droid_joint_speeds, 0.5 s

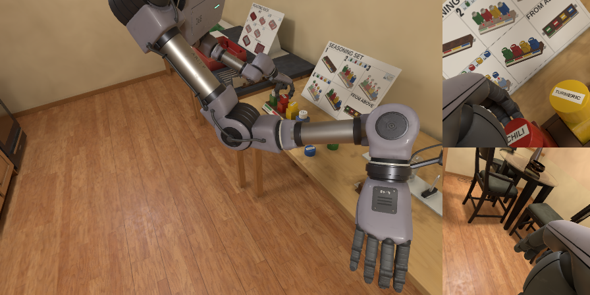R joints 31 5 74 -35 -96 85, 576 -420 323, 13 -4 -99, -2 -100 3, 96, tips 15 -12 123, 26 105 124, 5 106 125, -16 106 122, -40 102 103. L joints -42 18 105 -25 -42 70, 214 418 108, -1 0 -100, -77 -64 0, 37, tips 15 -20 124, 23 -72 125, 5 -72 125, -11 -41 60, -27 -37 55. Torso joints 779. Base. Camera 446 -735 809, -36 67 -64, 92 37 -13

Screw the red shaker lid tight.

[0.00, 0.00, 0.00, 0.00, 0.00, 0.00, 0.00, 0.000, 0.000, 0.000, 0.000, 0.000, 0.000, 0.000, 0.000, 0.000, 0.000, 0.000, 0.000, 0.000, 0.000, 0.000, -0.14, 0.57, 0.09, 1.79, 0.60, -2.32, 0.77, 0.000, 0.000, 0.000, 0.000, 0.000, 0.000, 0.000, 0.000, 0.000, 0.000, -0.003, -0.005, 0.000, -0.003, -0.005, 0.000, 0.000, 0.000, 0.000]
